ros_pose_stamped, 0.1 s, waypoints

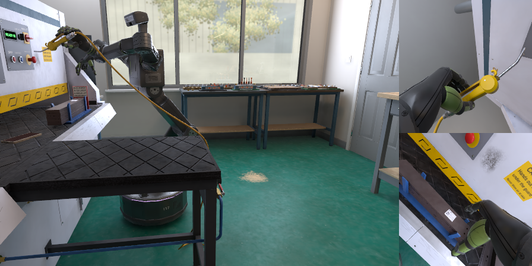R 364 -266 288, 0 -1 -100, 99 -13 0, 96, tips 15 -9 124, 23 102 126, 6 102 125, -10 40 66, -21 39 59. L 531 346 470, 73 68 -10, -34 24 -91, 30, tips 15 -20 126, 20 -65 127, 4 -65 125, -12 -65 122, -27 -59 109. Base. Camera 606 1797 359, -48 -84 -26, -87 49 0
right_pose: {position: {x: 0.3636, y: -0.2661, z: 0.2882}, orientation: {x: 0.751, y: 0.661, z: -0.003, w: 0.003}}
right_gripper: {position: 0.0958}
right_thumb: {thumb_x: 0.0148, thumb_y: -0.0087, thumb_z: 0.1241}
right_index: {index_x: 0.0234, index_y: 0.1021, index_z: 0.1256}
right_middle: {middle_x: 0.0065, middle_y: 0.1023, middle_z: 0.1252}
right_ring: {ring_x: -0.0096, ring_y: 0.0402, ring_z: 0.0658}
right_little: {little_x: -0.0214, little_y: 0.0389, little_z: 0.0593}
left_pose: {position: {x: 0.5307, y: 0.3457, z: 0.4695}, orientation: {x: -0.602, y: 0.430, z: -0.135, w: 0.659}}
left_gripper: {position: 0.0299}
left_thumb: {thumb_x: 0.0145, thumb_y: -0.0199, thumb_z: 0.1258}
left_index: {index_x: 0.0203, index_y: -0.0646, index_z: 0.1266}
left_middle: {middle_x: 0.0039, middle_y: -0.0650, middle_z: 0.1255}
left_ring: {ring_x: -0.0124, ring_y: -0.0651, ring_z: 0.1217}
left_little: {little_x: -0.0274, little_y: -0.0589, little_z: 0.1093}
base: {forward: 0.0000, left: 0.0000, turn_left: 0.000}

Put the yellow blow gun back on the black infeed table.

right_pose: {position: {x: 0.3440, y: -0.2803, z: 0.3042}, orientation: {x: 0.739, y: 0.674, z: -0.003, w: -0.004}}
right_gripper: {position: 0.0955}
right_thumb: {thumb_x: 0.0149, thumb_y: -0.0088, thumb_z: 0.1241}
right_index: {index_x: 0.0233, index_y: 0.1020, index_z: 0.1257}
right_middle: {middle_x: 0.0065, middle_y: 0.1025, middle_z: 0.1252}
right_ring: {ring_x: -0.0097, ring_y: 0.0413, ring_z: 0.0642}
right_little: {little_x: -0.0209, little_y: 0.0393, little_z: 0.0594}
left_pose: {position: {x: 0.5307, y: 0.3457, z: 0.4695}, orientation: {x: -0.602, y: 0.433, z: -0.138, w: 0.657}}
left_gripper: {position: 0.0150}
left_thumb: {thumb_x: 0.0148, thumb_y: -0.0345, thumb_z: 0.1236}
left_index: {index_x: 0.0210, index_y: -0.0593, index_z: 0.1249}
left_middle: {middle_x: 0.0039, middle_y: -0.0619, middle_z: 0.1238}
left_ring: {ring_x: -0.0121, ring_y: -0.0620, ring_z: 0.1214}
base: {forward: -0.0001, left: 0.0000, turn_left: 0.000}
